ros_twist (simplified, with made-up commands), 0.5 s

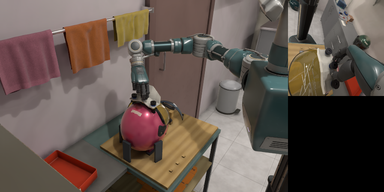R 495 -298 1097, 1 0 -100, -42 91 -1, 31, tips 14 25 124, 24 69 125, 6 72 125, -10 41 59, -22 40 54. Base. Camera 308 642 1639, 17 -85 -50, -98 -19 0

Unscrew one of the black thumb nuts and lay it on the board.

twist: {linear: {x: -0.004, y: 0.002, z: 0.001}, angular: {x: 0.00, y: 0.00, z: -1.94}}
gripper: {position: 0.032}
thumb: {thumb_x: 0.002, thumb_y: -0.002, thumb_z: 0.000}
index: {index_x: 0.000, index_y: 0.002, index_z: 0.001}
middle: {middle_x: 0.000, middle_y: 0.000, middle_z: 0.000}
ring: {ring_x: 0.000, ring_y: -0.003, ring_z: 0.009}
little: {little_x: 0.001, little_y: -0.004, little_z: 0.009}
cmd_vel: {linear: {x: 0.000, y: 0.000}, angular: {z: 0.000}}
